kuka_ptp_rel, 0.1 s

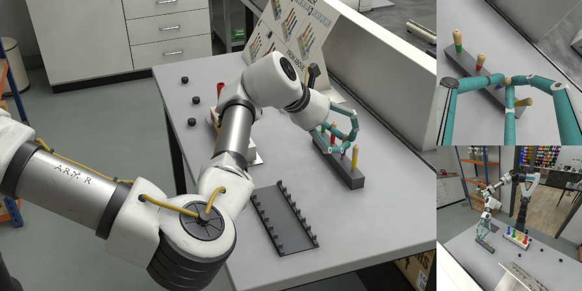R joints 50 48 -57 101 29 -67 145, 758 -306 89, 69 -7 -72, -9 -100 0, 8, tips 0 -15 200, 6 5 200, -6 5 200. Torso joints 426. Base. Camera 41 -855 679, 47 68 -56, 80 -60 -6

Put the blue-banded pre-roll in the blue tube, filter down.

PTP_REL {A1 0.76, A2 0.23, A3 0.43, A4 0.73, A5 0.87, A6 -1.13, A7 -0.36}
GRIP(0.0)
SET_index({index_x -0.1, index_y -1.3, index_z -0.2})
SET_middle({middle_x 0.6, middle_y -1.5, middle_z -0.6})
